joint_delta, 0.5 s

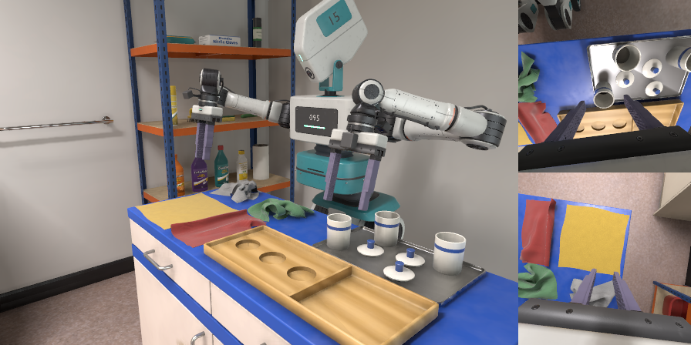R joints 109 40 -88 97 -82 97 -122, 497 -185 156, 17 0 -99, -1 -100 0, 40. L joints 104 79 -83 117 -88 95 -138, 424 375 119, 26 1 -96, -6 100 -1, 91. Torso joints 217. Base. Camera 1114 934 404, -59 -77 -24, -79 61 -1

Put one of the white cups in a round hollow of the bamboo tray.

R500500500501500500501500 L477494488497478477506493 B500500500
